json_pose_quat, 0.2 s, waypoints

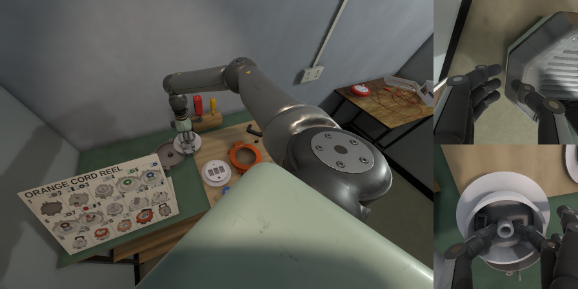R 601 -333 891, -6 4 -100, -86 50 7, 18, tips 0 -19 145, 23 79 145, 0 16 146, -23 77 145. L 121 283 435, 1 -1 -100, 1 -100 1, 13, tips 0 17 145, 23 -15 147, 0 -15 147, -23 -15 147. Base. Head -46 52. Camera 107 -55 1537, 43 -44 -79, -72 -70 0
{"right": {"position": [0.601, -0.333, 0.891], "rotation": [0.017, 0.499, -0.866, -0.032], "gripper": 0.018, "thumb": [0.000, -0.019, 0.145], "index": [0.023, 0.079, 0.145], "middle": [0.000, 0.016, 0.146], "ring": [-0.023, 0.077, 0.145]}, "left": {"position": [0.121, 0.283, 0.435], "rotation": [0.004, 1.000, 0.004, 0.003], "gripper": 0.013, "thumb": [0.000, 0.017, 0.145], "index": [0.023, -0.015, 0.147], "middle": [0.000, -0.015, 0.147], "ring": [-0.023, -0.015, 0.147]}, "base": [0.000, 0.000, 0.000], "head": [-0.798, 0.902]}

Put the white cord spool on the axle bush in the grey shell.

{"right": {"position": [0.609, -0.312, 0.894], "rotation": [0.020, 0.567, -0.823, -0.031], "gripper": 0.003, "thumb": [0.000, -0.006, 0.140], "index": [0.023, 0.078, 0.145], "middle": [0.000, -0.001, 0.139], "ring": [-0.023, 0.078, 0.145]}, "left": {"gripper": 0.014}}
